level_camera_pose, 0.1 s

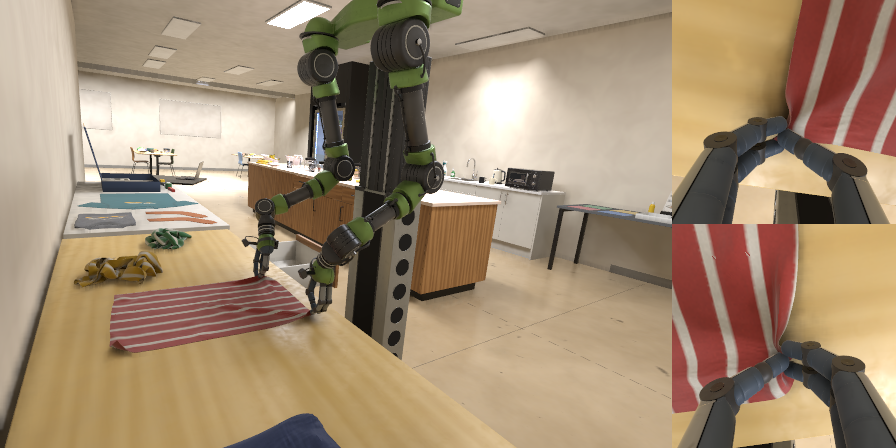R -242 479 1275, -13 99 -6, -46 0 89, 0, tips 0 -4 141, 12 6 145, -12 6 144. L -28 479 1020, -11 99 -8, -61 0 80, 0, tips 0 2 140, 12 -6 145, -12 -6 144. Base. Camera 1309, 2 21 98, 100 -7 0
R440620569487599494454500589000t500500500i500500500m500500500 L493620505489599492439500580000t500500500i500500500m500500500 B500500500

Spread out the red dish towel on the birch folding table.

R439620569487599494454500589014t500487504i500510502m500510502 L494620505489599491439500579015t500515505i500490502m500489502
